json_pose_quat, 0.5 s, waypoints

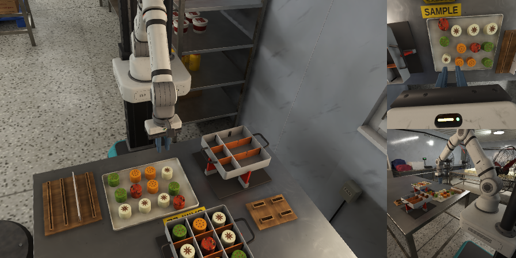R 613 -76 197, 0 0 -100, 5 -100 0, 19. Base. Camera 1299 -291 933, -67 32 -67, 36 93 8
{"arm": {"position": [0.613, -0.076, 0.197], "rotation": [0.002, -1.000, -0.025, -0.002], "gripper": 0.019}, "base": [0.000, 0.000, 0.000]}

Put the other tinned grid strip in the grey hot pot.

{"arm": {"position": [0.603, -0.274, 0.182], "rotation": [-0.001, -1.000, -0.017, -0.004]}}
